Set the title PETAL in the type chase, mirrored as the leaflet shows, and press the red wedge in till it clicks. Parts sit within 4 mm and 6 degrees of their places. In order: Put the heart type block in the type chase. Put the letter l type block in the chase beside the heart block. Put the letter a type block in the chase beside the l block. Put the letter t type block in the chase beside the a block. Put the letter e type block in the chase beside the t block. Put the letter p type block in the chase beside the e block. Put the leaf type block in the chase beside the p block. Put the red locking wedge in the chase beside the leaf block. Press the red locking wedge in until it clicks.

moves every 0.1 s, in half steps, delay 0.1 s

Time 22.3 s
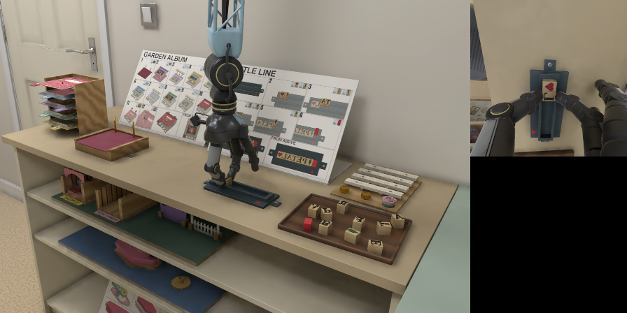C522 R498618508503600504557495582021t500478675i530594676m500522678r470595676e492433494

Rt500499500
Rt500499500m500500499
R500500500t500496500i500502499m500502500r500502499
Rt500495500m500503500
R500496500t500495500m500503500
R500490500t500497500i500508497m500502500r500507496
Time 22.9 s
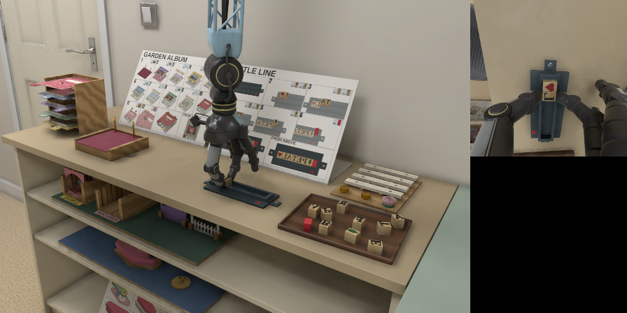C522 R497618508503600504557495582028t500474675i530595676m500525677r470596675e492434494

R502478500t500499500i500518490r500517490
R504468499500502500500i500517490r500520488
R519466490500514500500i500516489r500518489
R537470479500528500500i500512492r500513491
R556476469500542502500i500509494r500507494
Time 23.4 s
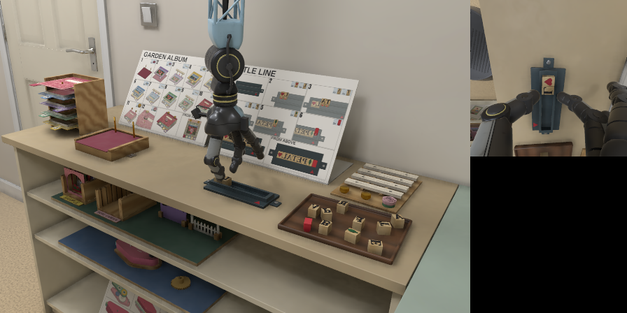C522 R499612507503600504561495579032t500471675i530613666m500527678r470616664e492428493

R571480464500552502500i500507495r500504497
R585484457500562502500r500503497
R593488450500570502500e508498490
R602492444500578502500i500502498r500502498e499512504
R611494442500584502500e493522513
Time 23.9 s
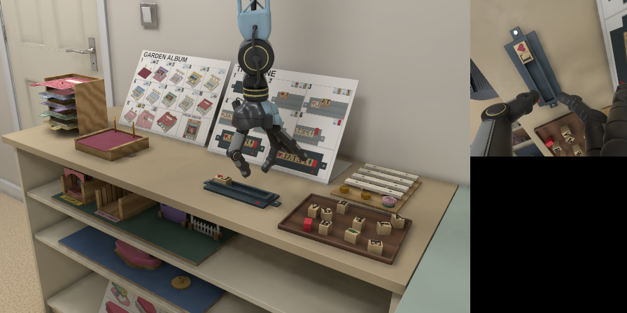C522 R519607497503600502592496540032t500471675i530623659m500527678r470624657e496424488

R615498441500586502500
R615500441500586500500i500503497
R613504442500584500500
R610504444500580500500
R604508445500578500500e512568490
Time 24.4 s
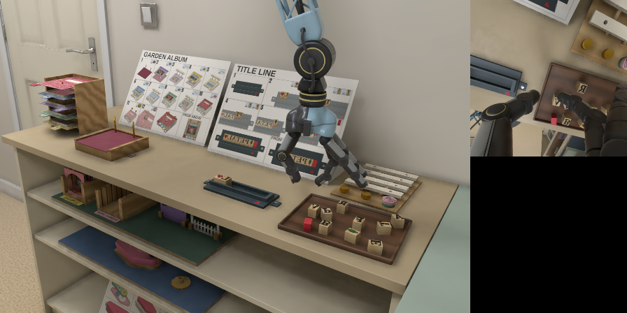C522 R549607482501600500592498461032t500471675i530622659m500527678r470625657e496435490

R602508446500576500500
R599510448500574500500e518574473
R599512448502574498500e525574460
R591516450502568498500
R583516456502562498500
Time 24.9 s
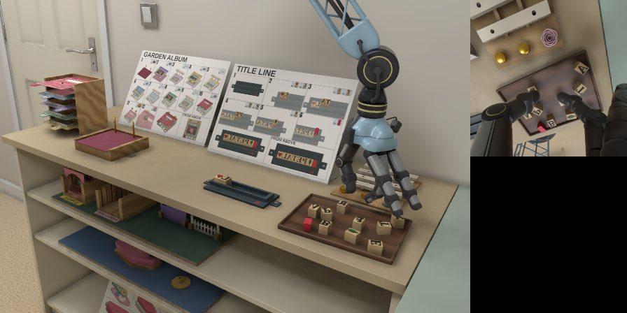C522 R577609468499600499544499410032t500471675i530622659m500527678r470625657e500455484

R569516464500552498500
R553516471500540498500
R532512482501526496500
R514506493
hold
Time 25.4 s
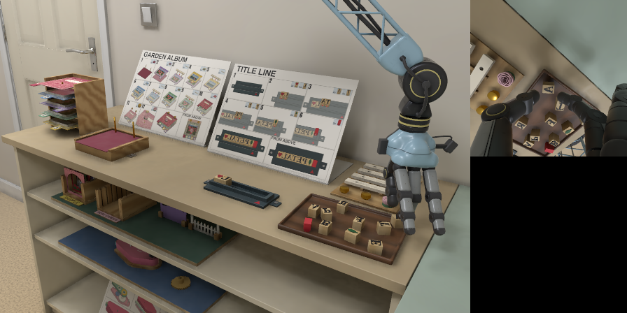C522 R594613460499600500501500400032t500471675i530622659m500527678r470625657e507469471

hold
hold
R498506502
R495512503
R495520503
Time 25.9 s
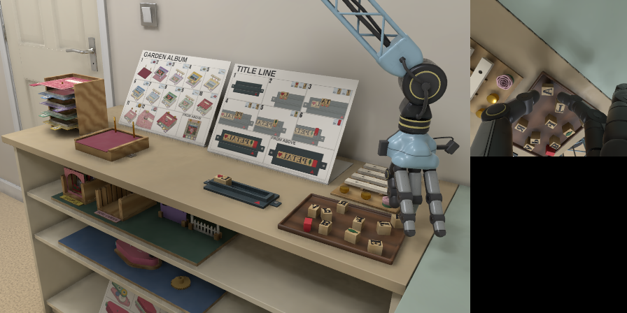C522 R594614460500600500501500400032t500471675i530622659m500527678r470625657e507469471

R498522502
R500518500
R500512500
hold
hold
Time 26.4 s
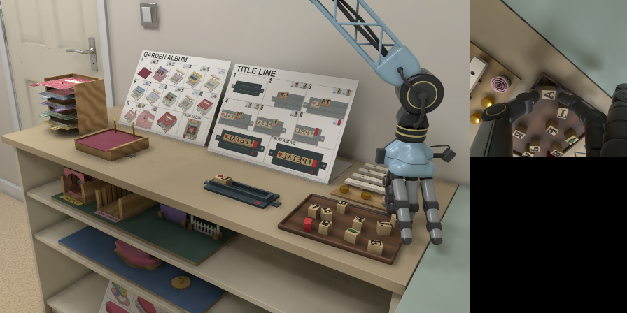C522 R594618460500600500501500400032t500471675i530622659m500527678r470625657e507473470

R500500500
hold
Rt500501500i500502498
Rt500504500m500496500
R500502500
Rt500504501i500503497
Rt500504501m500496501
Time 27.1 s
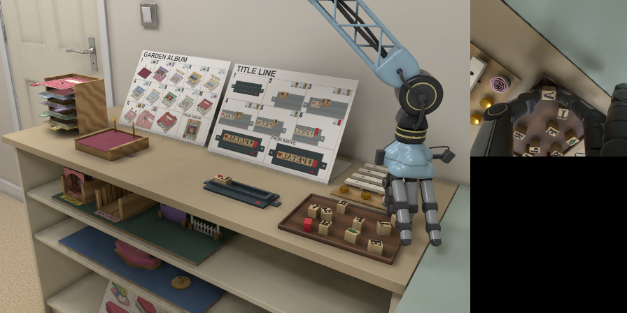C522 R593619460500600500501500400026t500474675i530621660m500524678r470625657e507473470

Rt500504500
Rt500501500m500501500
R500496500t500506498i500502498m500492497r500497502
R500490500t500511496i500499501m500483493r500493506
R500478500t500515494i500495504m500476490r500493506e500484510
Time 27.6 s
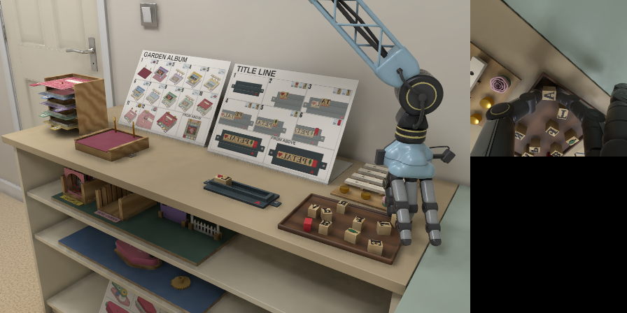C522 R594618460500600500501500400022t500477676i530620661m500522678r470623658e507473470

R496470501i500493506m500478491r500492506e498478518
R479464510500504500500t500515494i500492506m500477491r500492506
R458462522500508502500i500493505r500492506
R436464533500512502500i500495503r500492505
R420470540500516500500r500492505
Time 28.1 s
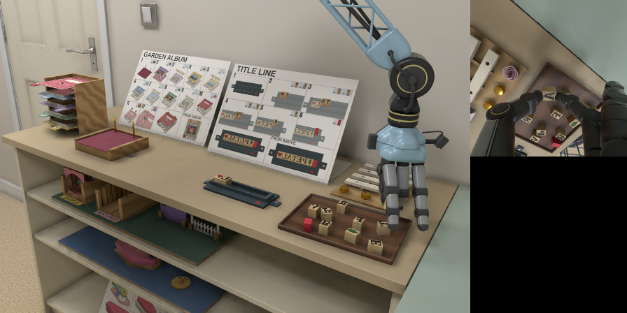C522 R587610463500600500497500400020t500478675i530608670m500521677r470612667e504464477

R406476549500518500500i500501499r500492505e449444577
R396482553498520502500r500492505e440450577
R387490558498522502500r500492504e437454572
R385494559500524502500
R381500560500524502500r500496502
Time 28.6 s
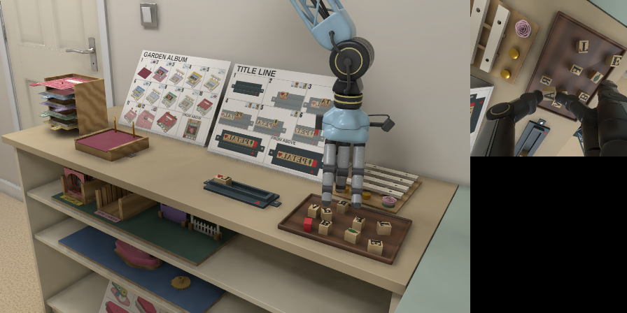C522 R560605476501600500478500402020t500478675i530603673m500521677r470599674e491447495

R381504560500524502500t500514495r500496502e430470561
R383506561500522502500
R383510561500522502500
R387510558500522502500e435484545
R393514553500522502500e433490543
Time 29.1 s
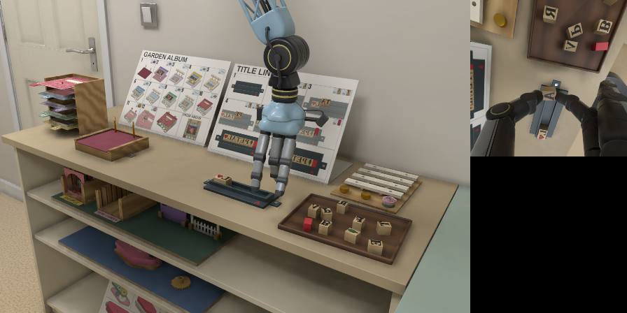C522 R528606492501600500457501410020t500478675i530603673m500521677r470595677e474438510

R401516550500518502500e439494536
R413516545500516502500e453496527
R431512536500514502500e463498521
R447512527500510502500
R468510514
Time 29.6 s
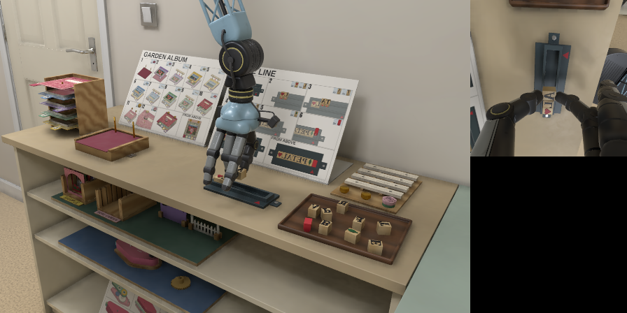C522 R505610503500600500444500417020t500478675i530603673m500521677r470595677e459436518

R490502506500502500500
hold
hold
R500510502500502502500
R499520506498504502500
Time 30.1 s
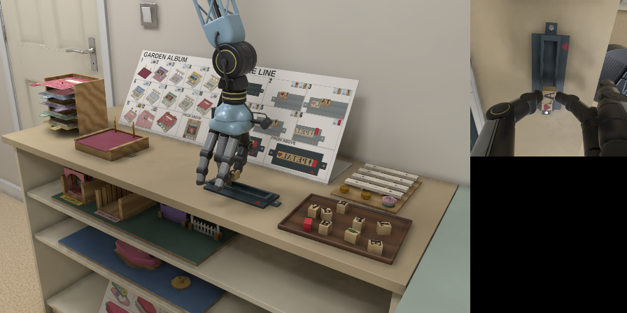C522 R502611505500600500442499418020t500478675i530603673m500521677r470595677e457437519

R499522506
R499516504
R498512502
R497510503
R495508503
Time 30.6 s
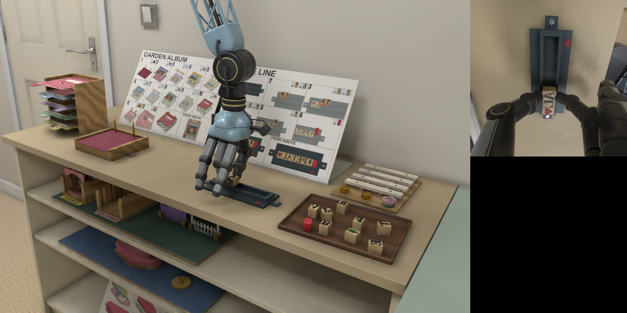C522 R502616506499600498441498419020t500478675i530603673m500521677r470595677e456441519

R496506501
R498506500
R500506500
hold
hold
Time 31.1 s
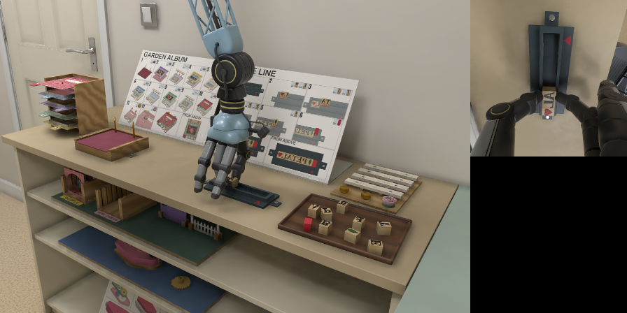C522 R501617506499600498441498419020t500478675i530603673m500521677r470595677e456442519

R500504500t500507498i500503499m500488496
R500506500t500501500i500501500m500499500
Rt500499500m500501500
hold
R500504498t500499500m500501500
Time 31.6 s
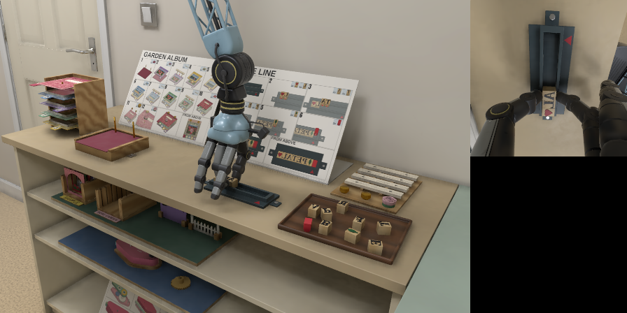C522 R501618506499600498441498419023t500477676i530603673m500523678r470595677e456443519

Rt500498500i500502499r500502499
Rt500495500i500504498m500503500r500504498
R500500500m500503500
R500496500t500496500m500504500
R500490500t500498500m500502500
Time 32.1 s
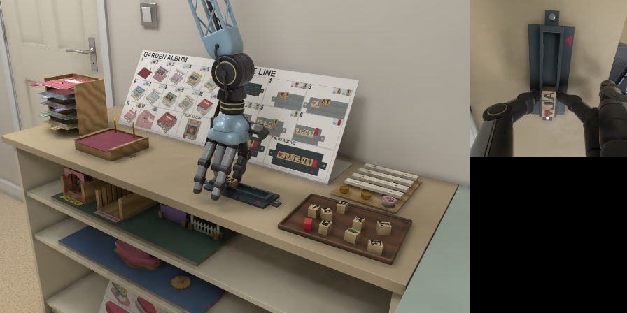C522 R501618506499600499441498419030t500472676i530604673m500526678r470598675e457443519

R500478498i500509494m500500501r500511494e491484504
R503468497500498500500i500515489m500499500r500518489
R519466488500486500500i500512491r500519488
R538470475500472500500i500507495r500515489
R557476461500458500500i500512490r500510492
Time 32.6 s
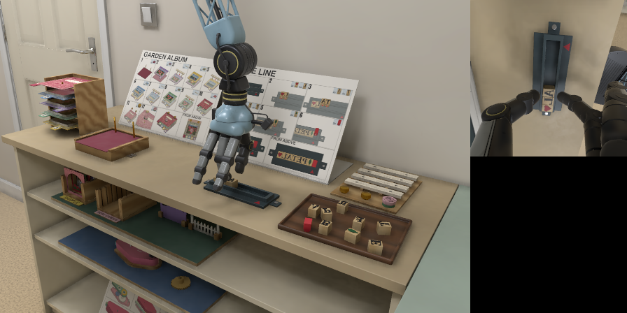C522 R504611504499600498447498415032t500471676i530613667m500526678r470616664e456438519

R572480452500448500500r500506495e549494474
R584484442500438500500i500508493m500501500r500504497e554502469
R592490436500432500500i500505496e564506461
R599494431500428500500r500501499e572510452
R603494432502426500500e575512447
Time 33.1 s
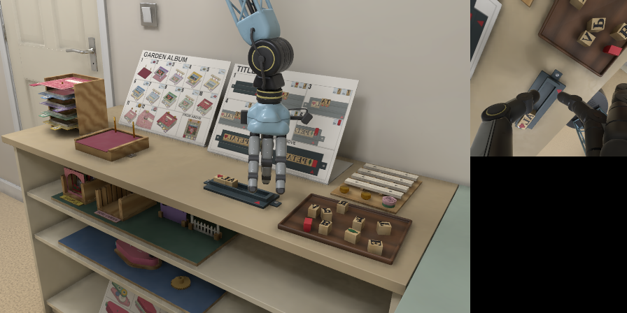C522 R525607490500600498499498400033t500471676i530623659m500527678r470625657e470437512

R604500426502422500500e576518441
R608502427500420500500r500503497
R608508425500420500500
R610508427502422498500
R603510428502424498500e567536424
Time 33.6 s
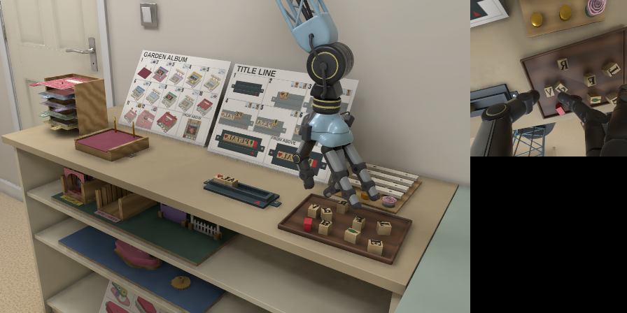C522 R554608472500600499567500426033t500471676i530625657m500527678r470622659e490443496

R597512431500428500500
R586514441500436500500
R579516447500444498500
R563518456500454498500
R548516467500464498500
